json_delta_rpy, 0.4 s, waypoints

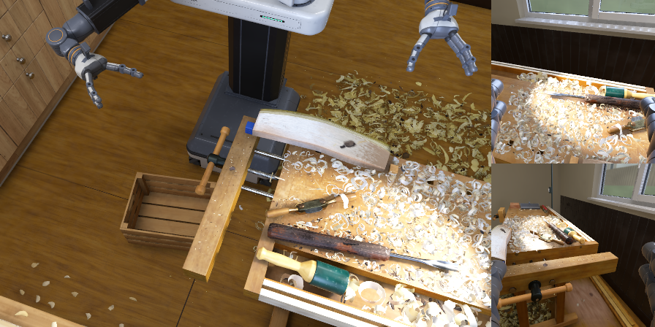R 634 -199 1085, 36 93 -7, 93 -36 11, 126, tips 0 -75 146, 12 74 147, -12 74 147. L 416 619 1236, 92 25 -29, 26 -97 -3, 126, tips 0 75 145, 12 -74 147, -12 -74 147. Camera 1267 358 2008, -48 -13 -87, -31 95 3

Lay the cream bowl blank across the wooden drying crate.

{"right": {"position": {"x": -1.9, "y": 15.3, "z": -4.4}, "rotation": {"roll": -0.9, "pitch": 1.6, "yaw": 1.0}}, "left": {"position": {"x": 1.4, "y": -1.9, "z": -5.2}, "rotation": {"roll": 1.1, "pitch": 1.5, "yaw": -1.0}}}
